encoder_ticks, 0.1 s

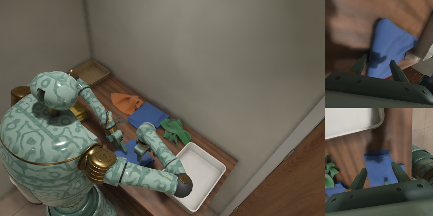R joints 77 63 -83 137 109 -109 18, 337 -239 142, 1 -1 -100, -100 0 -1, 70. L joints 78 19 -110 109 69 -44 108, 332 -75 37, -3 -58 -82, -5 -82 58, 65. Torso joints 319. Base. Camera -179 -615 1249, 57 34 -75, 61 -78 10
2921,2763,1108,3609,3292,811,2258,70,2930,2264,799,3290,2838,1547,3276,65,319,0,0,2048

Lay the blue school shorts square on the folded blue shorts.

2921,2763,1108,3609,3292,811,2258,70,2925,2253,800,3281,2831,1541,3283,51,319,0,0,2048
